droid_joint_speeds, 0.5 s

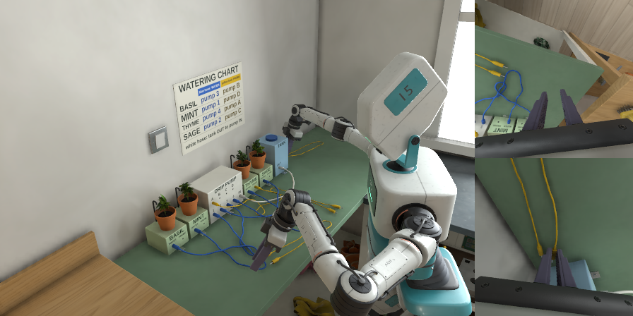R joints 86 62 -70 18 86 -82 -76, 487 -724 35, 28 2 -96, -49 86 -13, 11. L joints 94 56 -77 121 75 -91 62, 497 231 135, 47 0 -88, 1 100 1, 31. Torso joints 272. Base. Camera 329 1154 955, 19 -88 -44, -98 -19 -6

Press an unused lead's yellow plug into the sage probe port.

[-0.19, 0.66, 0.06, 1.17, 0.10, -0.08, 0.76, 1.00, 0.00, 0.00, 0.00, 0.00, 0.00, 0.00, 0.00, 0.76, 0.000, 0.000, 0.000, 0.000]
